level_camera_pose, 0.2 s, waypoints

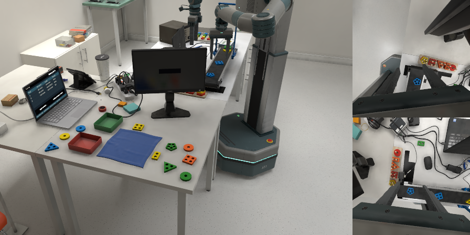R 113 664 1921, 0 100 0, 33 0 94, 78. L 253 692 1722, 0 100 0, -100 0 -3, 78. Base. Camera 970, 0 54 84, 100 0 0
R528666730500600500533500594078 L563673681500600500400500497078 B500500500

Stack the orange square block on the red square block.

R529666730500600500533500594078 L564673680500600500400500498078 B432578474
